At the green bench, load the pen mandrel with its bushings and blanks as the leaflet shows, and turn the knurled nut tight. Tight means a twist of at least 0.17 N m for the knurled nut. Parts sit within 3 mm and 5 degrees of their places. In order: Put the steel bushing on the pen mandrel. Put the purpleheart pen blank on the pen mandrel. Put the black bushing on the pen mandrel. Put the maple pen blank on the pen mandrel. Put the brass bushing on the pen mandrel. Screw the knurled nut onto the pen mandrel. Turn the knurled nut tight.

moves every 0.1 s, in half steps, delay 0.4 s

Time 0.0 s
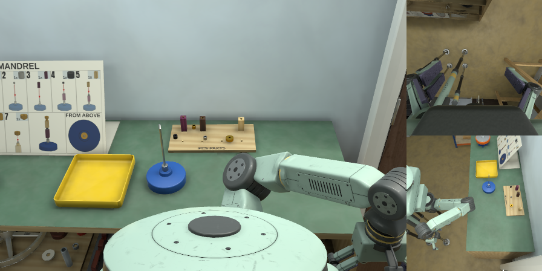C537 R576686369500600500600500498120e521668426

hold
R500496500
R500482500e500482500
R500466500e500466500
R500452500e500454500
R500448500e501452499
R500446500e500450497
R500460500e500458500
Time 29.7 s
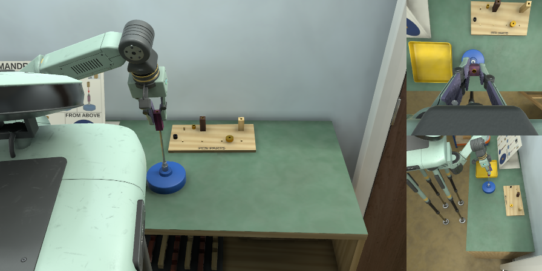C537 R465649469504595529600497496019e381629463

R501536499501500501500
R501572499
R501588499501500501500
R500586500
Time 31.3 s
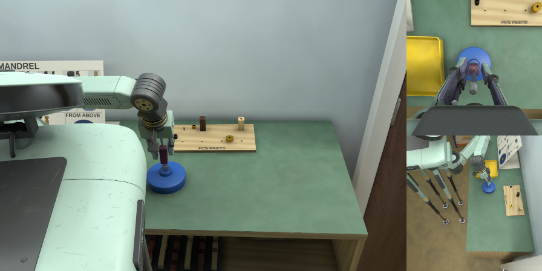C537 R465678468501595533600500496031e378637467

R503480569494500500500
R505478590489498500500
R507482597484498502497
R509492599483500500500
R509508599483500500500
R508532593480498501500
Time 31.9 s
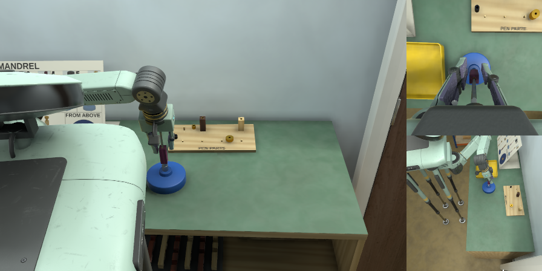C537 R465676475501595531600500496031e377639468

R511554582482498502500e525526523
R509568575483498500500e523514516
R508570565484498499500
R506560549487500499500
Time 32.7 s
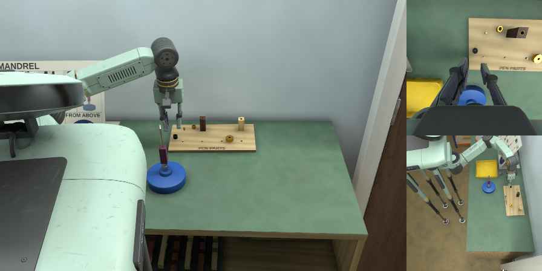C537 R469687512500600504600500498028e387648477

hold
R500516500
R500532500
R500532500
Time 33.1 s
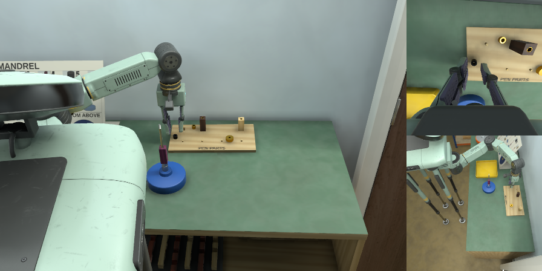C537 R469693516500600499600500498028e390652479

R500522500
R500510500
hold
R500502500
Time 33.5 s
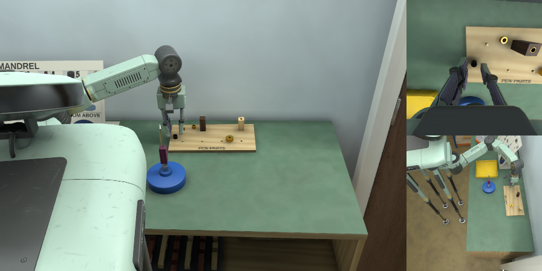C537 R469696516500600500600500498028e389653479

R500502500500500500473
hold
hold
hold
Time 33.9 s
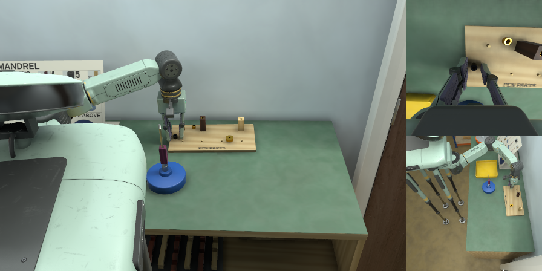C537 R469700516500600500600500498028e389655479

hold
hold
hold
hold
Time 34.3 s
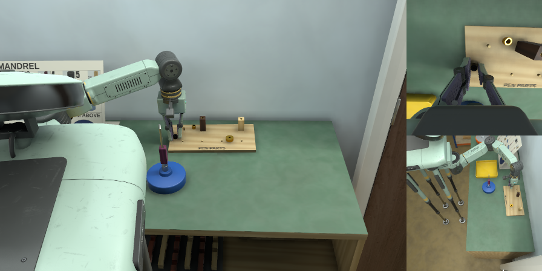C537 R469700516500600500600500498013e388655479

R500480500
R500460497
R500438486
R498426473
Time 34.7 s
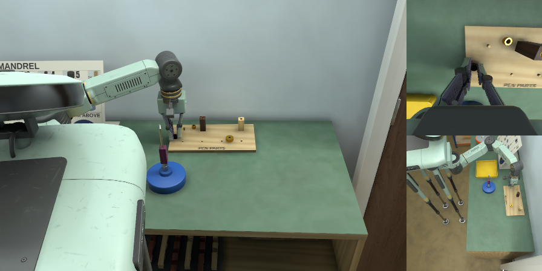C537 R469700516500600500600500498012e388655479

R496418460
R496416446
R494416437
R495420432
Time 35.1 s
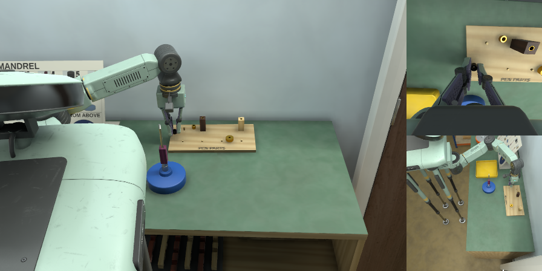C537 R469692515500600500600500498012e389651479

R494422431
R494424428
R494428425
R493432420
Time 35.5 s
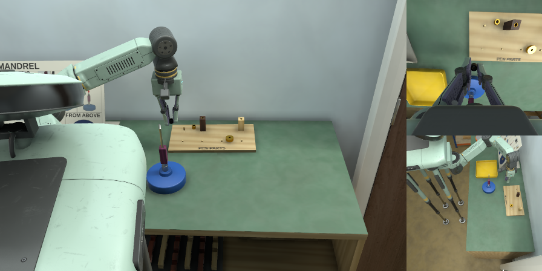C537 R468675505500600501600500498012e388642475

R493442417
R492450415
R492470427e488474475
R494488445
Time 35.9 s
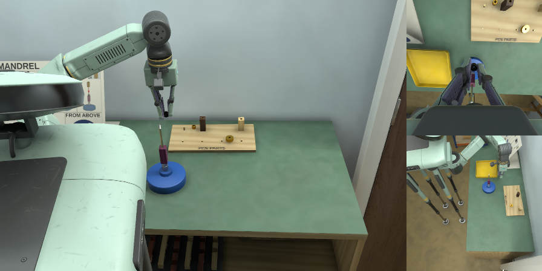C537 R467659490500600501600500498012e387633470

R499496469
hold
hold
hold
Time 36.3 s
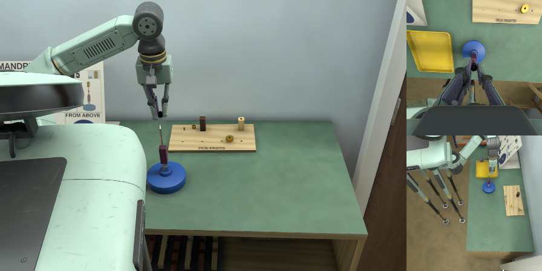C537 R465649473500600501600500498012e385627464

R499512501500500497500
R497520500500500494500
R497520500500500494500
R500516500500500494500
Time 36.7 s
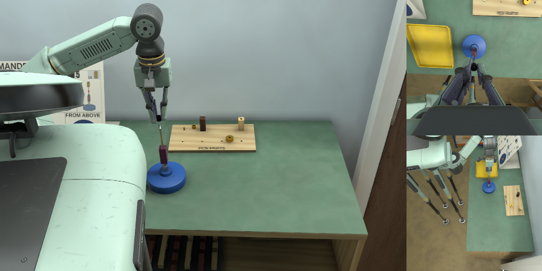C537 R465648469500600500600500498012e384626463

R499516499500500494500
R496516502500500494500
R496512502
R499510501
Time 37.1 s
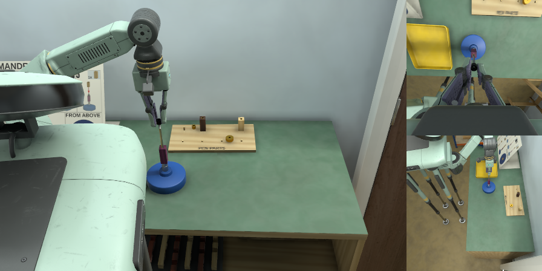C537 R465651469503600500600497498012e382628464

R499510501500500506500
R501508501500500508500
R501504501502500507500
hold
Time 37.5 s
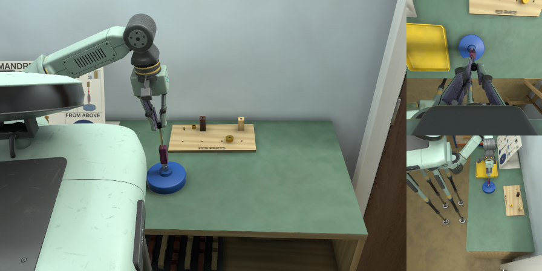C537 R465654469507600500600493498012e379632464

hold
R500528500500500503500
R501556501499500504500
R501570501
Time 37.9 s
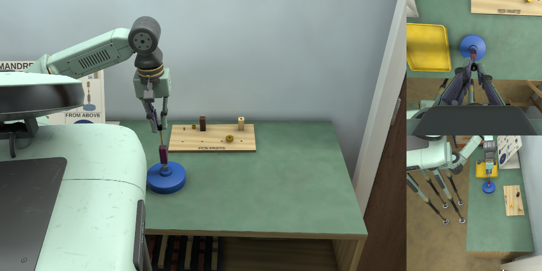C537 R465656469502600500600498498012e381630465

R500562500e487520505
R500542500
R500522500500500500515
hold
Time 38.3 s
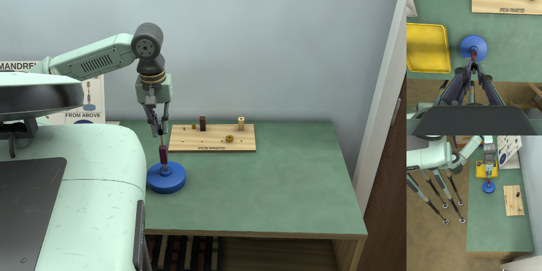C537 R465661469501600500600499498012e381632466

hold
R500500500
hold
hold
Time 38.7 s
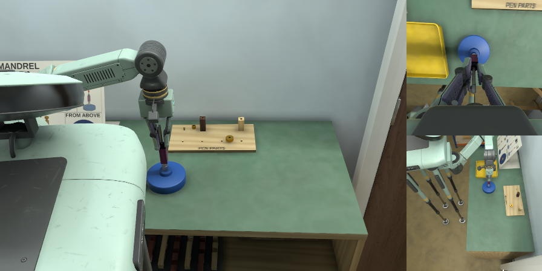C537 R465671469500600500600500498013e379636466

R504490540503500500500
R509482578506500500500
R528486595510500501500
R548496592514500500504
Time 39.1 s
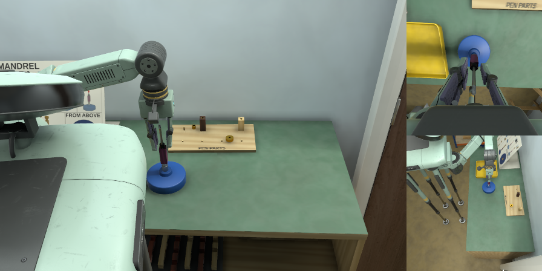C537 R465671469500600500600500498027e379636466

R569508584517500500500
R581518577517502500500
R588524570518502498500
R590526563518500498500
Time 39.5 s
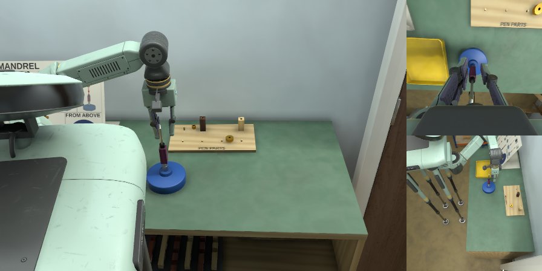C537 R468668482500600503600500498027e383636469

R592528560518500498500
R591526558518502498500e583518523
R592528560518502498500e586532526
R592530560518500498500e587530519
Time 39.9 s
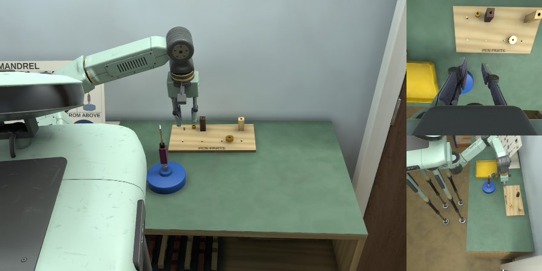C537 R483671498500599514600500497031e397635475

R594530558518500498500
R589528557518502498500
R574522547513502498500
R555516535510500498500
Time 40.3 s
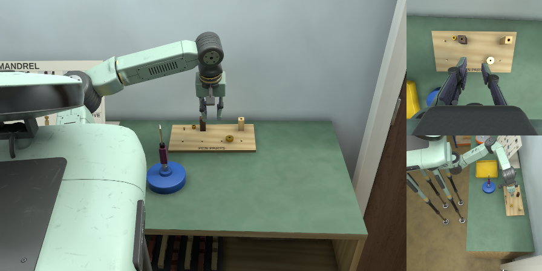C537 R502677511500597525600501497031e416638480

R530508518
R511504505
hold
hold
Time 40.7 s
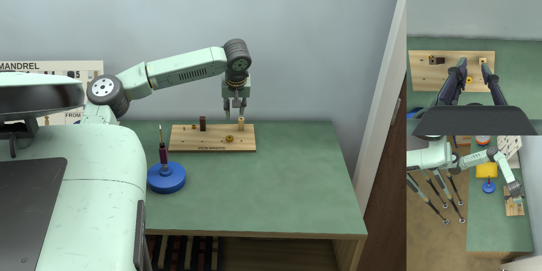C537 R521683523500594535600501497031e436643480

R501520501
R501538501
R500550500
R500544500
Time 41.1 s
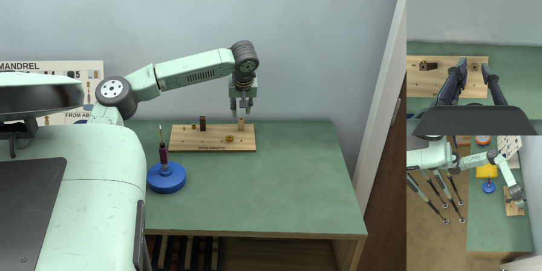C537 R524684525501593537600500497031e437643480

R501536499
R500522500
R500512500
hold
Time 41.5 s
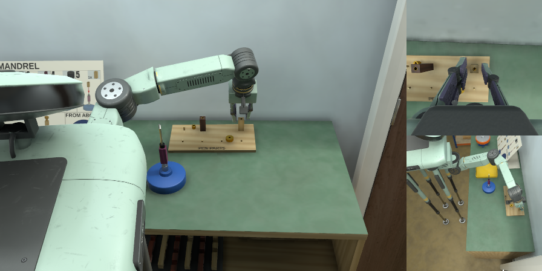C537 R524690525501593537600500497031e436646482

hold
R500500500500502500469
hold
hold
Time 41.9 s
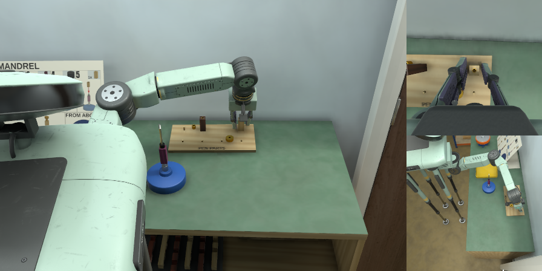C537 R524696525501593537600500497031e435648483

hold
hold
hold
hold
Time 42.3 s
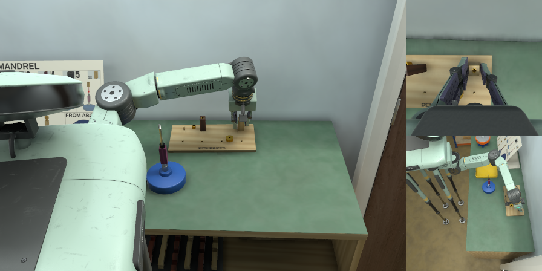C537 R524696525501593537600500496023e435648483

hold
R500480500
R497460497
R487440485
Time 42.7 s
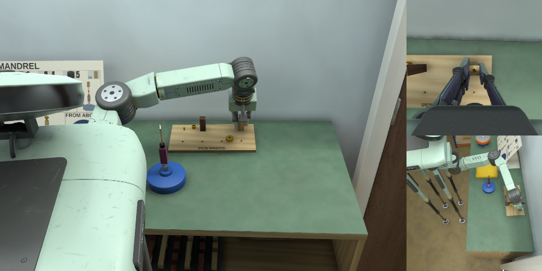C537 R524696525501593537600500496019e435648483

R471430473
R453428456
R440438444
R433446437
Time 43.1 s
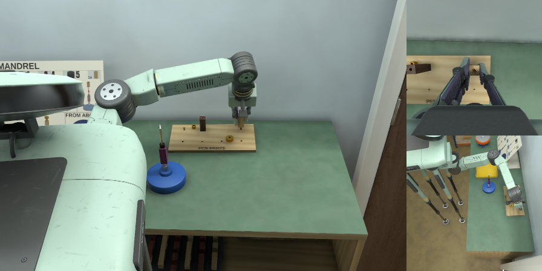C537 R523689524501593537600500496019e435645481

R430452434
R427454431e432474485
R429454433e436478483
R430454434
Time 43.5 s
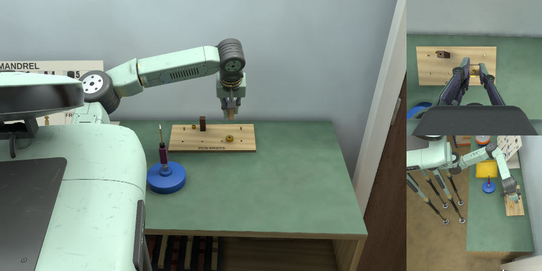C537 R513676515502592538600500496019e426638479

R429454433
R427454431
R427454431
R427454431
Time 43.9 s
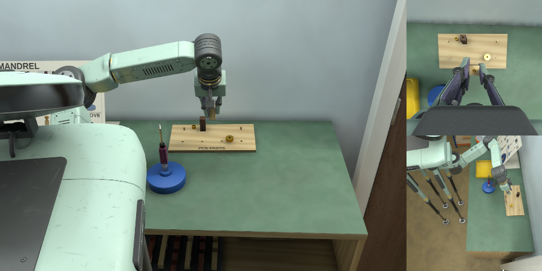C537 R498666500502592538600499496019e411632476

R429454433
R430454434
R433456437
R443464446
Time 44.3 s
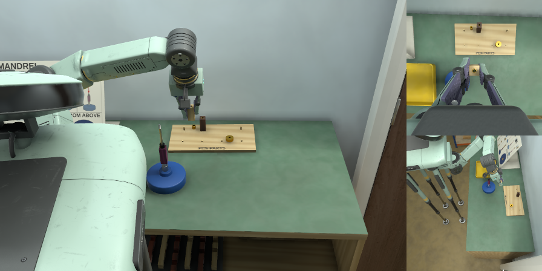C537 R483656486502592538600500496019e398627470

R459474462
R477486478
hold
hold
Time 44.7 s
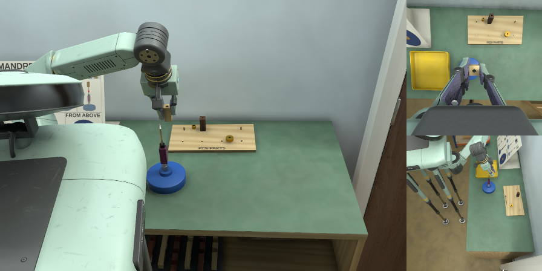C537 R469647472502592538600500496019e387625464

hold
R499510501499500499500
R499520501497500497500
R499522501496500496500
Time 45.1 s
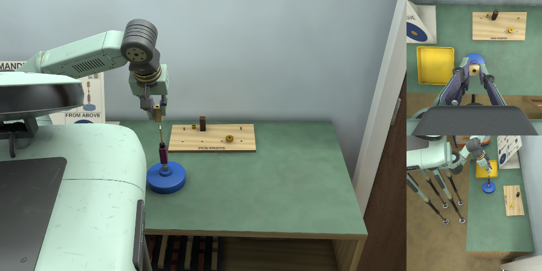C537 R465644468501593537600500496019e383625462

R499516501496500496500
R499514501494500495500
R497516503496500496500
R497514503497500497500
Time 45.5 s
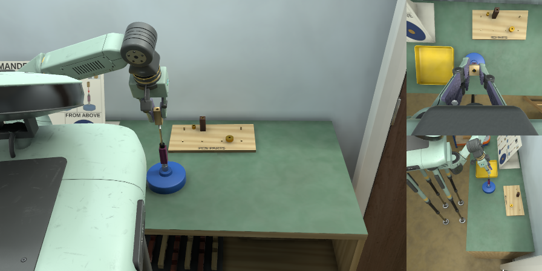C537 R465647469502593536600499496019e383626462

R500510503
R501508501504500504500
R503506500507500507500
R501504499
